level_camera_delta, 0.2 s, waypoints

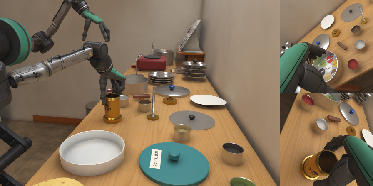R -109 286 803, 0 100 -2, 44 2 90, 73, tips 15 3 125, 24 91 126, 7 91 125, -10 41 65, -22 39 58. L -218 88 1108, 0 100 0, -99 0 12, 96, tips 15 12 123, 21 -106 124, 4 -106 125, -13 -107 122, -28 -104 102. Base. Camera 384, 1 31 95, 100 -2 0

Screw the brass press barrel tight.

R502498500501449501499t500501500i500500500m500500500r500499501l501500502 L500500501 B500500500
